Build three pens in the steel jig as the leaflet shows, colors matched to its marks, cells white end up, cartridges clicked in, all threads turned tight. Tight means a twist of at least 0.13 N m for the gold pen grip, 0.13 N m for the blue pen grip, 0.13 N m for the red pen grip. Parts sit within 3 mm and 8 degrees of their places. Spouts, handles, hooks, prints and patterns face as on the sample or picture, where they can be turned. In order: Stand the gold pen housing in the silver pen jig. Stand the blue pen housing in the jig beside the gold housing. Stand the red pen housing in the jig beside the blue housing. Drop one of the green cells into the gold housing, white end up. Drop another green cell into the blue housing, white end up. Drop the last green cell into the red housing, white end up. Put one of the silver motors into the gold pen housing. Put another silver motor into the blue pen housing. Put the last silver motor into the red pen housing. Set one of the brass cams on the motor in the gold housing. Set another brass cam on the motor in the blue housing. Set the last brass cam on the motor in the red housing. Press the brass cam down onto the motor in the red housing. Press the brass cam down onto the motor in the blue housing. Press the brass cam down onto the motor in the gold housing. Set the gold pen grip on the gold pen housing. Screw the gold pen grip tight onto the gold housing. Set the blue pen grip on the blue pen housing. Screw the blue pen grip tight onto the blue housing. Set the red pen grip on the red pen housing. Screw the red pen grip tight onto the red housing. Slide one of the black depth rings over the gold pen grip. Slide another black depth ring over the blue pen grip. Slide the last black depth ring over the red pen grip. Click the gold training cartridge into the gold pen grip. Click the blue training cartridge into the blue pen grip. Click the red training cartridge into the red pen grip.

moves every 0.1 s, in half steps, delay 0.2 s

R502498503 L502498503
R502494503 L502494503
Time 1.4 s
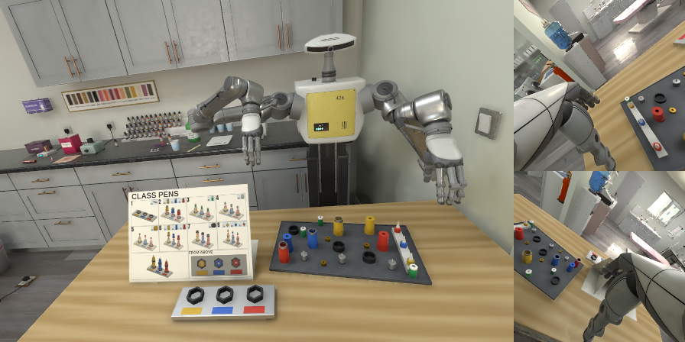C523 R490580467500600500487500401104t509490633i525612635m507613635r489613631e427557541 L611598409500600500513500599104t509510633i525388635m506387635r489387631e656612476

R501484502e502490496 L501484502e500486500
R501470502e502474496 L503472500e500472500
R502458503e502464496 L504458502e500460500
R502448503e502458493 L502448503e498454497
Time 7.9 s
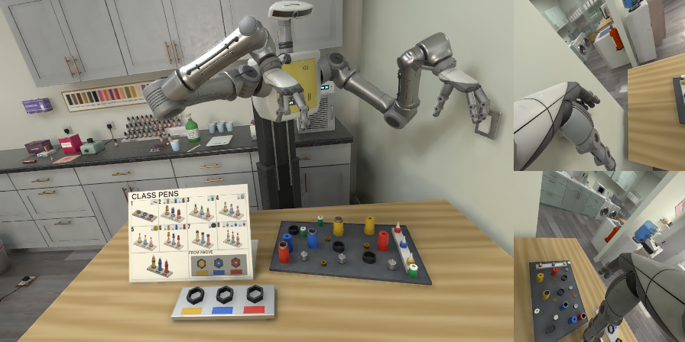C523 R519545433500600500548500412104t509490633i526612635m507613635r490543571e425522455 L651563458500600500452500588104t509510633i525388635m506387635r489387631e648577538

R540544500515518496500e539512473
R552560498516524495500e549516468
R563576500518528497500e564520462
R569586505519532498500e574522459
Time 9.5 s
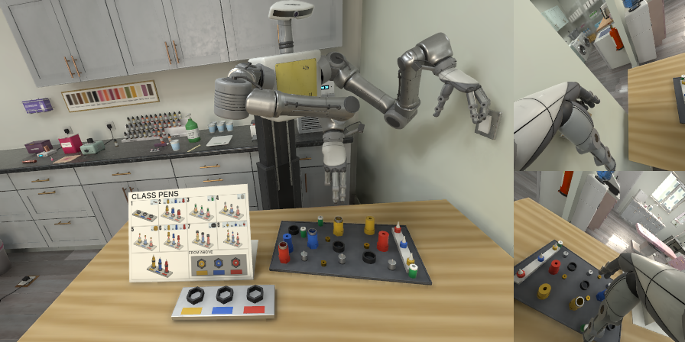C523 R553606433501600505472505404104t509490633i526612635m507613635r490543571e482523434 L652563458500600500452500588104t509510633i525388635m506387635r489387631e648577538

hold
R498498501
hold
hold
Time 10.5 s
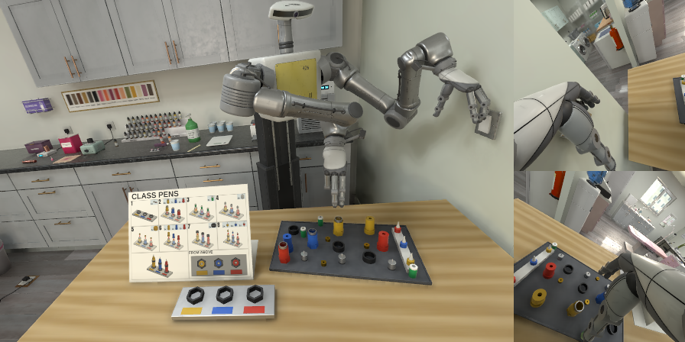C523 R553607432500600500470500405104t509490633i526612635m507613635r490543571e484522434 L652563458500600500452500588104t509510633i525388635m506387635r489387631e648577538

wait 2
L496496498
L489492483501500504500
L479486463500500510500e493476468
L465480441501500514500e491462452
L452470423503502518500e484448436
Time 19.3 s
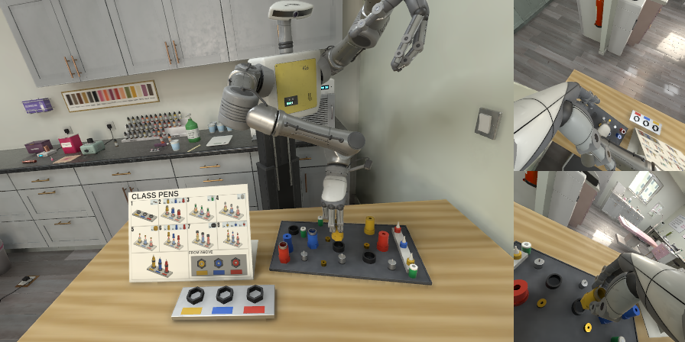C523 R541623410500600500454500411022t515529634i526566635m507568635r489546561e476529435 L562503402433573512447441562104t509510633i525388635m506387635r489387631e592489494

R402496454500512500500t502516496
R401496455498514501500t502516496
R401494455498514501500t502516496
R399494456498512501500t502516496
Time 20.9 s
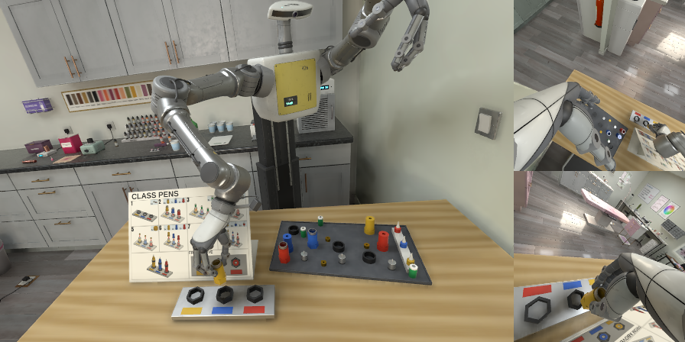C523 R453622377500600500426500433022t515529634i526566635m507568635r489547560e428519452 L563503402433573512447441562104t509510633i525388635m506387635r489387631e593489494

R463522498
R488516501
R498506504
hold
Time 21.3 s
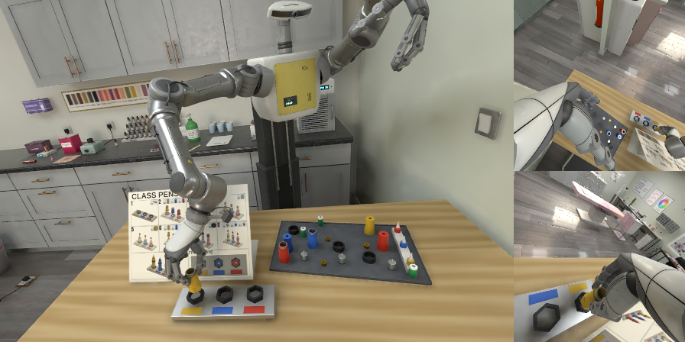C523 R441626376500600500423500436022t515529634i526566635m507568635r489547560e427521453 L563503401433573512447441562104t509510633i525388635m506387635r489387631e593489494

hold
hold
hold
R502502499500512503500
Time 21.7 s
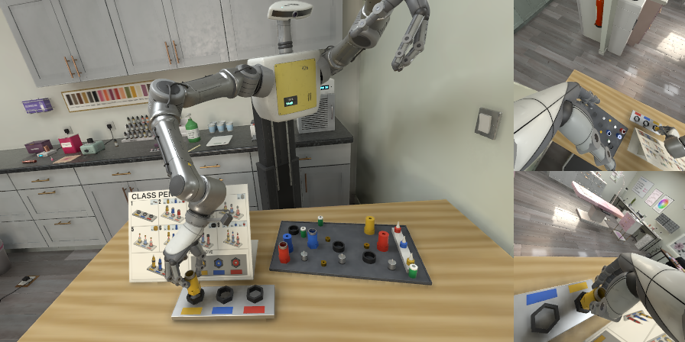C523 R440627376500600500423500436022t515529634i526566635m507568635r489547560e427522453 L563503402433573512447441562104t509510633i525388635m506387635r489387631e593489494

R502506496501522504500
R503508498
R501508502501506502500
R501510504
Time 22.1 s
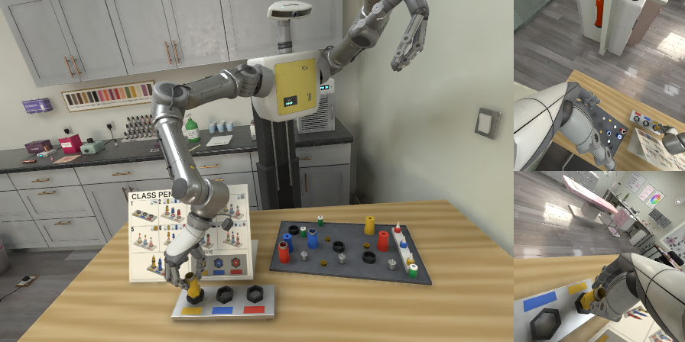C523 R441628375498600501417499444022t515529634i526566635m507568635r489547560e430524451 L563503401433573512447441562104t509510633i525388635m506387635r489387631e593489494

R499512506
R501510504
R502508503
hold
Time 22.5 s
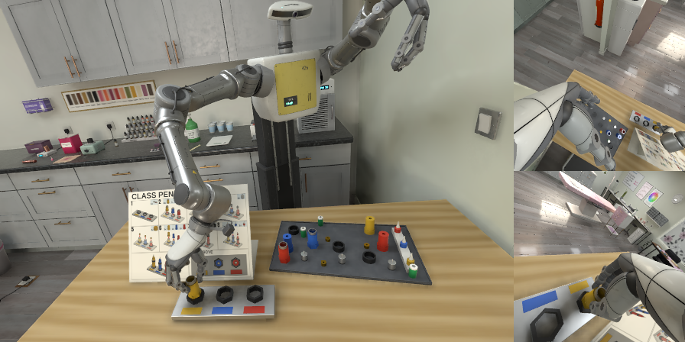C523 R440631375498600501417499445022t515529634i526566635m507568635r489547560e431526450 L563502402433573512447441562104t509510633i525388635m506387635r489387631e593489494

hold
R500496503
hold
Rt502513497i498494498m500494498
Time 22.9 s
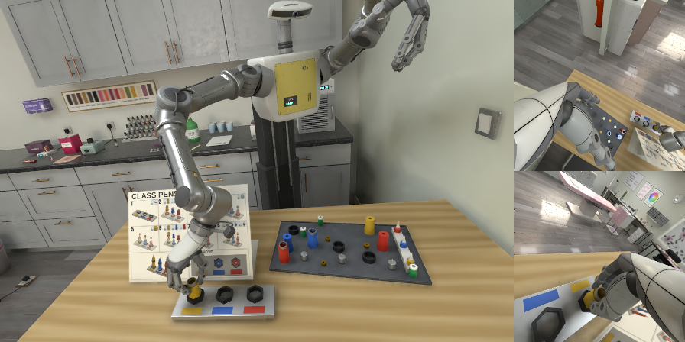C523 R440632375498600501417499444022t515529634i526566635m507568635r489547560e432527450 L563503401433573512447441562104t509510633i525388635m506387635r489387631e593489494

Rt501504499i499498499m500498499
Rt500499500i500501500m500501500
hold
Ri500501500m500501500
Rt500499500i500501500m500501500
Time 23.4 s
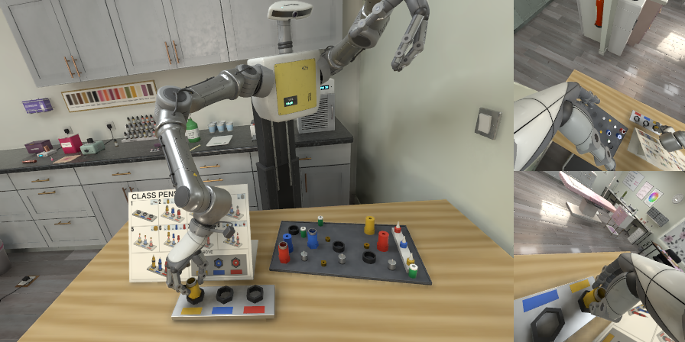C523 R440632375498600501417499445025t515528634i526567635m507570635r489547560e432527450 L563503402433573512447441562104t509510633i525388635m506387635r489387631e593489494

Rt500497500i500503500m500503500
Rt499493500i500509500m500507500r500498503
Rt499491500i500512500m500510500r500497507
Rt499492500i500512500m500510500r500497507
Rt499496500r500499506
Rt500499500r500500504
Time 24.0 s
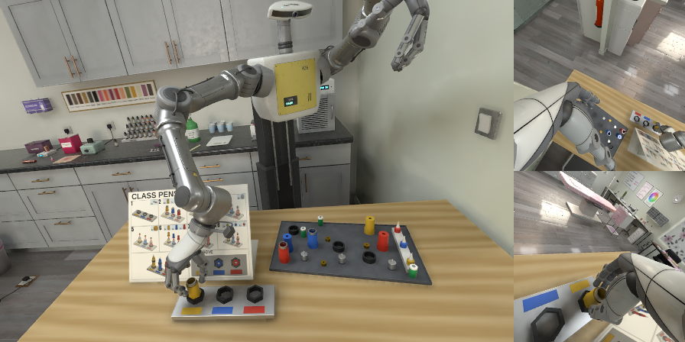C523 R440632375498600501417499445043t514520634i526578635m507579635r489544565e432527450 L563503402433573512447441562104t509510633i525388635m506387635r489387631e593489494

Rr500500503
Ri499500500
R501494504
R501478504r500500501
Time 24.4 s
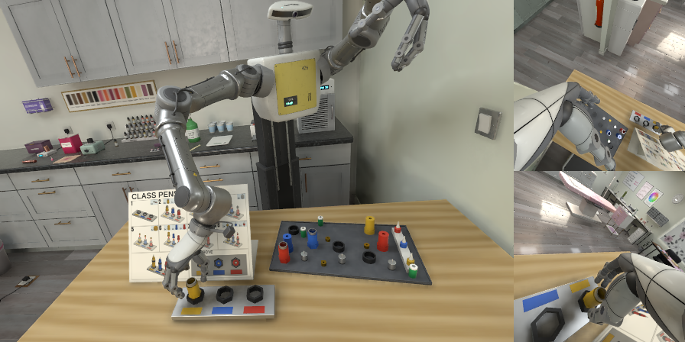C523 R440632375498600501417499445050t513518634i526583635m507583635r489544571e432527450 L563503402433573512447441562104t509510633i525388635m506387635r489387631e593489494

R505462504
R532450506499502498500
R561450511500504500500
R591464514500506500500
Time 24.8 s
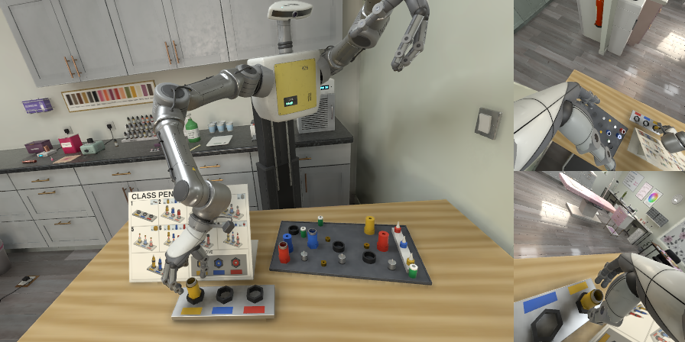C523 R443626375498600501416499445050t513518634i525583635m507583635r489544571e430523451 L563503402433573512447441562104t509510633i525388635m506387635r489387631e593489494

R608484516500506500500
R613494517500508500500e562512466
R612498518500508500500
R611498524502508499500
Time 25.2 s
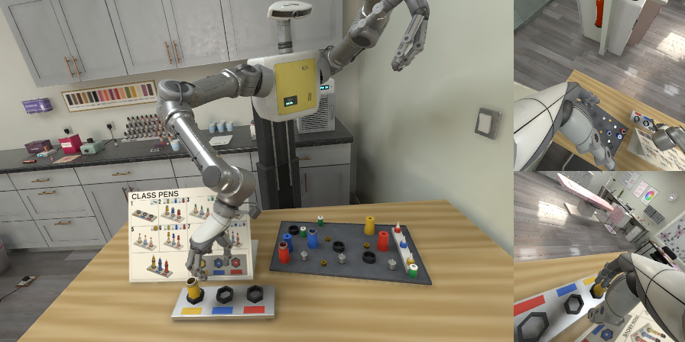C523 R463621378499600500414499449050t513518634i525583635m507583635r489544571e438522446 L563503402433573512447441562104t509510633i525388635m506387635r489387631e593489494

R610498529502506499500
R608496536500506500500
R604496544500508500500
R601498554500508500500
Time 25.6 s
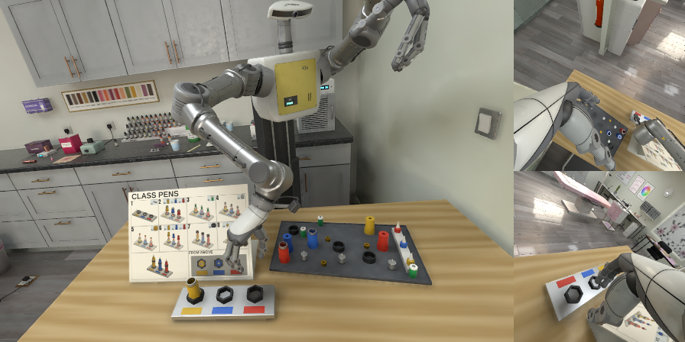C523 R486621383499600500411499454050t513518634i525583635m507583635r489544571e451525440 L563503402433573512447441562104t509510633i525388635m506387635r489387631e593489494

R596498560500506500500
R589498571500506500500
R582496578500508500500
R579498584502508499500
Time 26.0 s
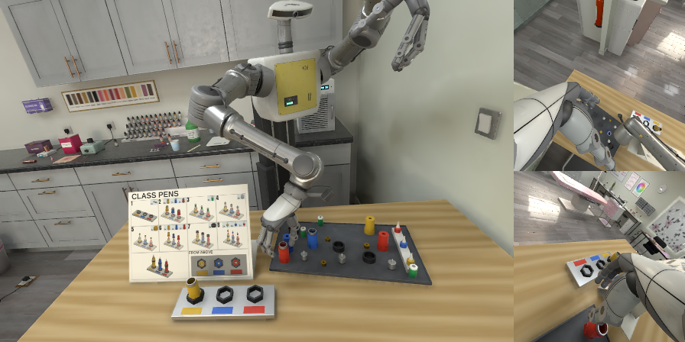C523 R509621397499600500409499459050t513518634i525583635m507583635r489544571e463528437 L563503402433573512447441562104t509510633i525388635m506387635r489387631e593489494

R574500584502508499500
R570506582500506500500
R561512574500506500500
R543520553
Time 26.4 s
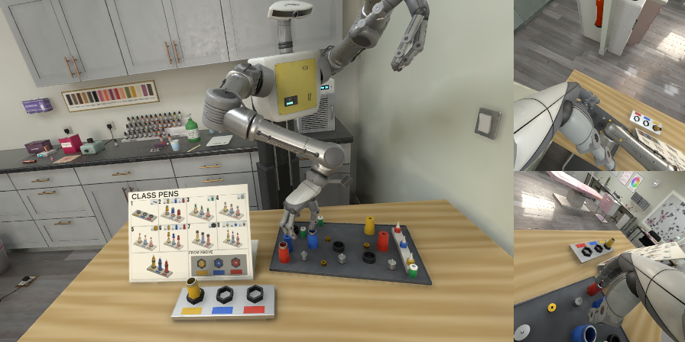C523 R522622412499600500407499463050t513518634i525583635m507583635r489544571e473532436 L563503402433573512447441562104t509510633i525388635m506387635r489387631e592489494

R522522529502502499500
R508514511
hold
hold
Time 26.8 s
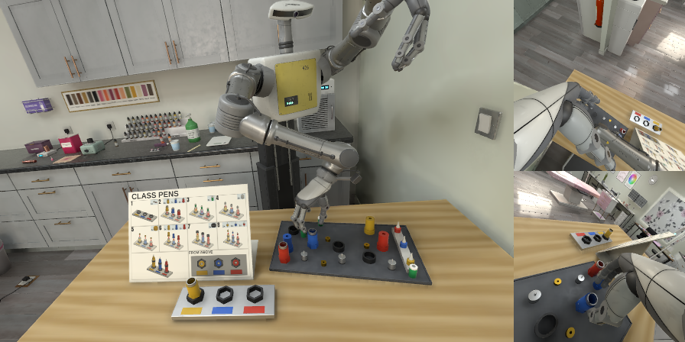C523 R528626419500600500406500465050t513518634i525583635m507583635r489544571e478536436 L563503402433573512447441562104t509510633i525388635m506387635r489387631e592489494

R500498503
R501502504t500502500i500499500m500498500
R501514504t501505500i500495500m500495500
R500528503m500495500
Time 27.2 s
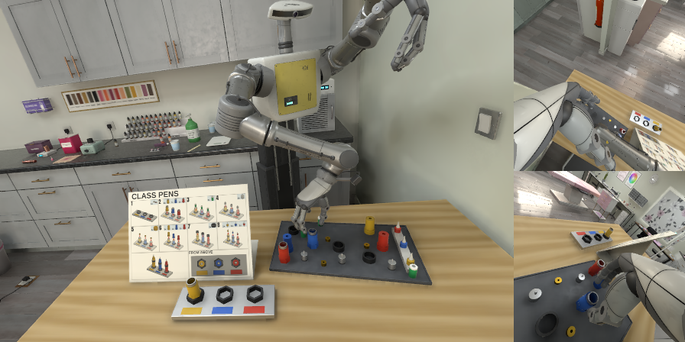C523 R528626419500600500406500465049t513518634i525583635m507583635r489544571e478536436 L563503402433573512447441562104t509510633i525388635m506387635r489387631e592489494

R498534504t501504500i500495500m500495500
R498530504t501504500i500495500m500495500
R501518504i500495500m500495500
R501510504t500503500i500495500m500495500
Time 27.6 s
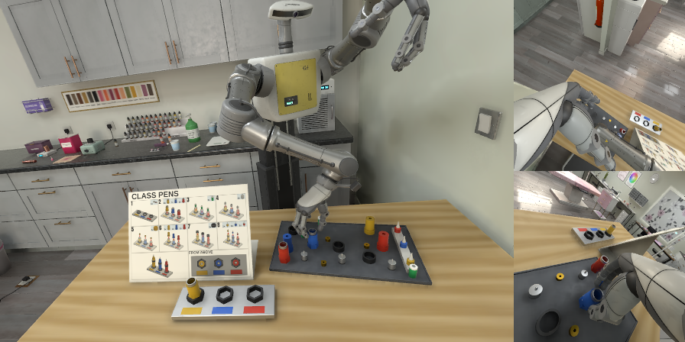C523 R528633419500600501406500465037t514523634i525577635m507576635r489544571e480540437 L563503402433573512447441562104t509510633i525388635m506387635r489387631e592489494

Rt500503500i500495500m500495500
Rt501503500i500495500m500495500
Rt501504500i500495500m500495500
Rt501504500i500495500m500495500
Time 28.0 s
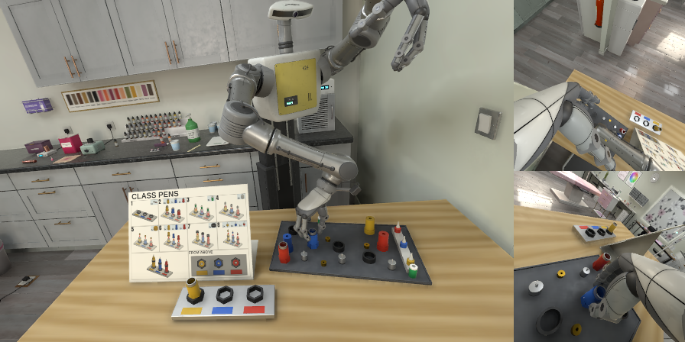C523 R528635419500600500406500465027t515527634i525570635m507570635r489544571e480541437 L563503402433573512447441562104t509510633i525388635m506387635r489387631e592489494

Rt500499500i501500500m500497500
R501498502t500506499i500498499m500497499r500500499
Rt501513497i499495498m499495497r500500497
Rt501516496i499493498m499494497
Rt501514496r500500497
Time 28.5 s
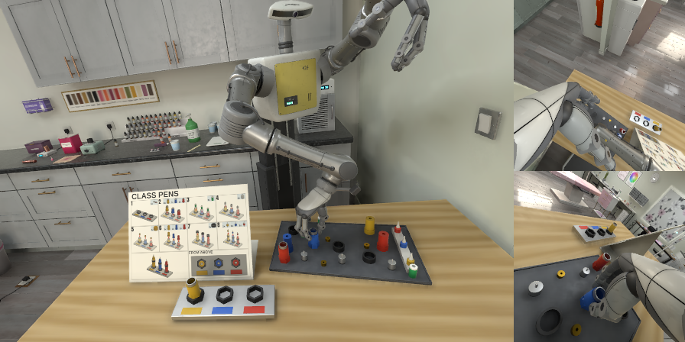C523 R528635419500600500406500465023t515528634i526568635m507567635r489544570e480541437 L563503402433573512447441562104t509510633i525388635m506387635r489387631e592489494

Rt501515496i499492498m500493497r500500497
Rt501515497r500500497
R500496503t501515496r500500497
R500486503t501516496r500501497
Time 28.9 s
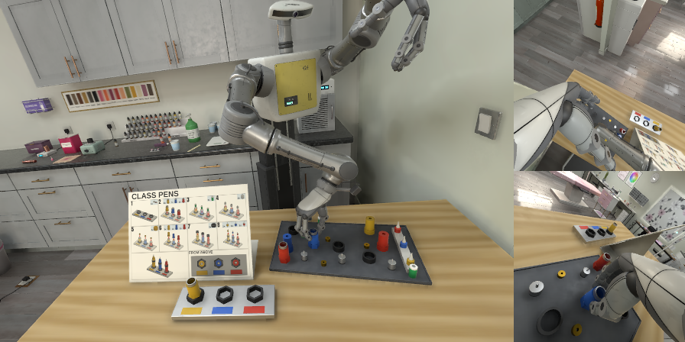C523 R528635419500600500406500465022t515529634i526568635m507567635r489544567e480541437 L563503402433573512447441562104t509510633i525388635m506387635r489387631e592489494

R500472503t501516496i498491497r500501497
R498456501t501516496m500492497r500501497
R495442496t501516495r500501497
R484426485500496500500t501517495
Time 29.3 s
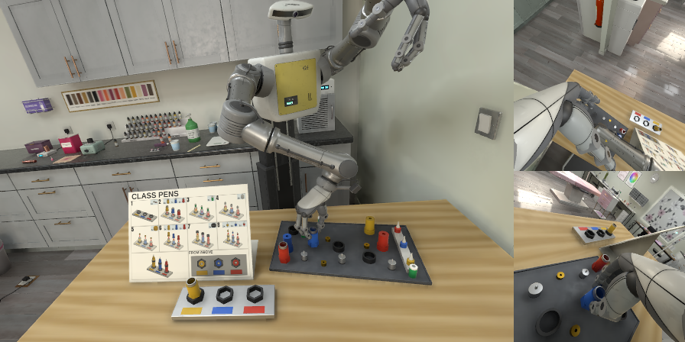C523 R528630419500600500406500465022t515529634i525568635m507567635r489545562e479538436 L563503401433573512447441562104t509510633i525388635m506387635r489387631e592489494

R471420472500490500500t501517495r500501499
R453432455500486500500t501517495
R440454440500484500500t501517496
R430480430500484500500t501517496r500501500
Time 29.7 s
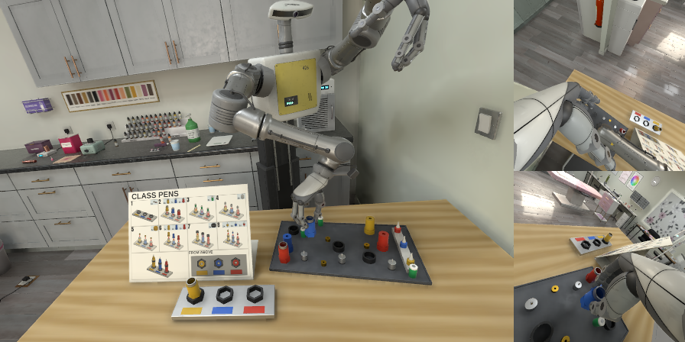C523 R524617414500600500408500461022t515529634i525568635m507567635r489546560e470527436 L563503402433573512447441562104t509510633i525388635m506387635r489387631e592489494

R426498428498482501500t500517496
R424508430498482501500t500517495
R421512432498482501500t500517495
R417512437500482500500t500517495
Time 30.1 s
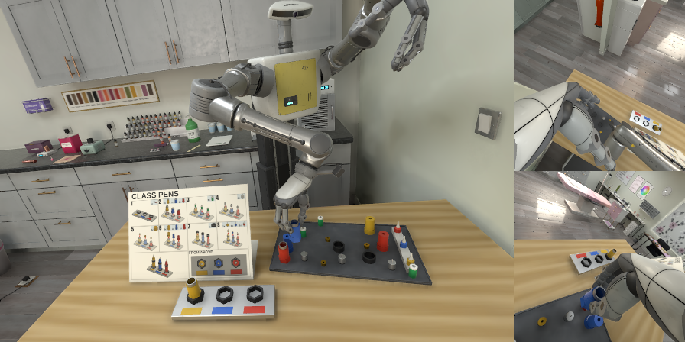C523 R509614399500600500414500449022t515529634i525568635m507567635r489547560e458522438 L563503402433573512447441562104t509510633i525388635m506387635r489387631e592489494

R415512441499482498500t500517495
R410512448497484500500t500517495
R408512455497484500500t500517495
R404512463497482500500t500517495
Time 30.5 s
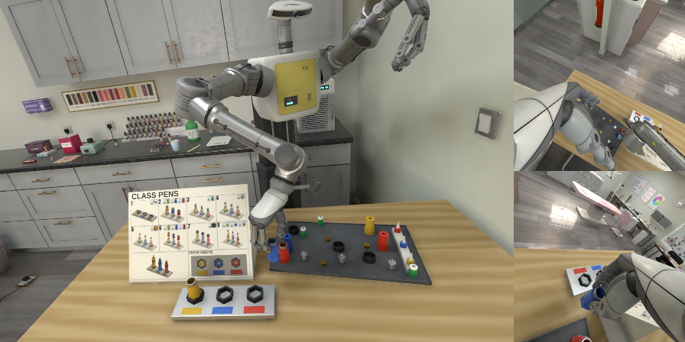C523 R488617384500600501422500438022t515529634i525568635m507567635r489547560e447521442 L563503402433573512447441562104t509510633i525388635m506387635r489387631e593489494

R403514468498482501500t500517495
R409520476498484501500t500517495
R423524481499486498500t500517495
R447528490499490498500t500517495
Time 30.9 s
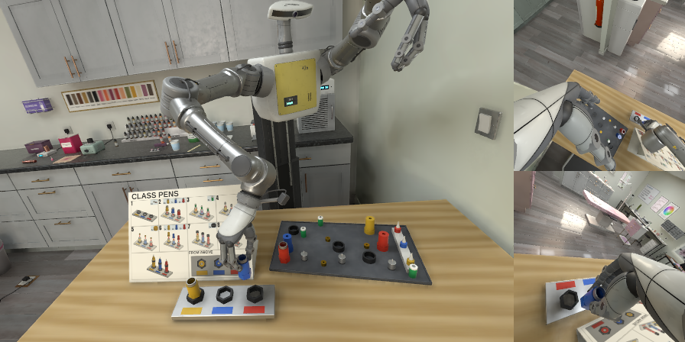C523 R471620377499600501429500429022t515529634i525568635m507567635r489547560e436520447 L563503402433573512447441562104t509510633i525388635m506387635r489387631e593489494

R474526495t500517495
R493516500t500517495
Rt500517495
Rt500517495
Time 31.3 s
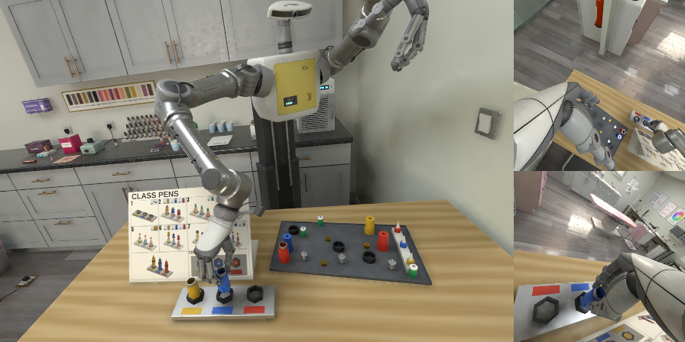C523 R461626374500600501434501425022t515529634i525568635m507567635r489547560e434523448 L563503402433573512447441562104t509510633i525388635m506387635r489387631e593489494

R501496504t500517495
Rt499517495
Rt499517495
R500500503t499517495
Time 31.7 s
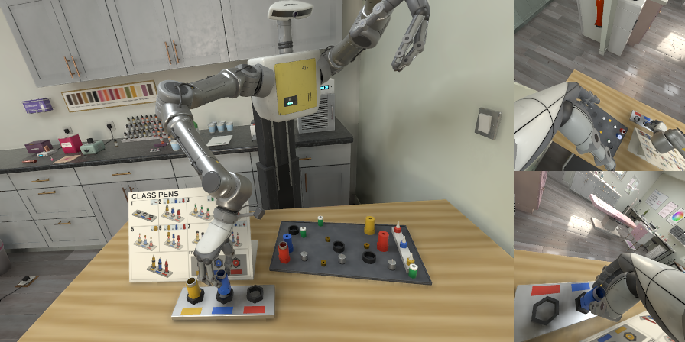C523 R461627374500600500434500425022t515529634i525568635m507567635r489547560e434523448 L563503402433573512447441562104t509510633i525388635m506387635r489387631e593489494

R498504501497498500500t499517495
R497506500497496500500t499517495
R498506501t499517495
R500508503t499517495
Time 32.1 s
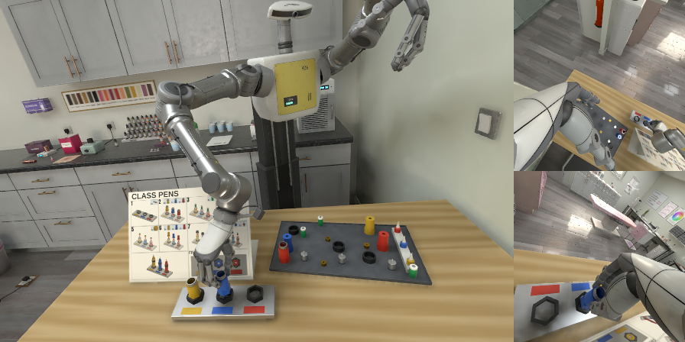C523 R461628374500600499434500425022t515529634i525568635m507567635r489547560e434524448 L563503401433573512447441562104t509510633i525388635m506387635r489387631e593489494

R501512504t499517495
R501514504t499517495
R501510504t499517495
R501506504t499517495
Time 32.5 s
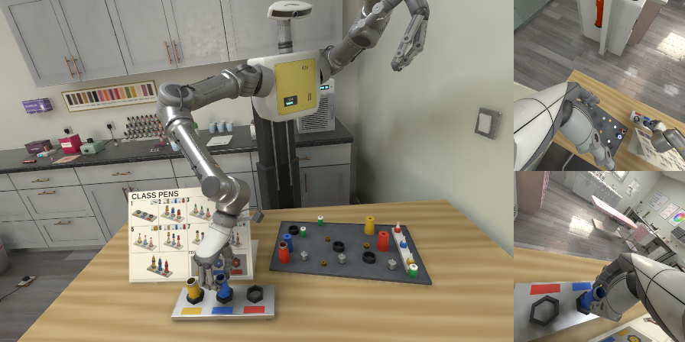C523 R460631374500600499435500424022t515529634i525568635m507567635r489547560e435525448 L563503402433573512447441562104t509510633i525388635m506387635r489387631e593489494

Rt499517495
Rt499517495
Rt499517495
Rt499517495
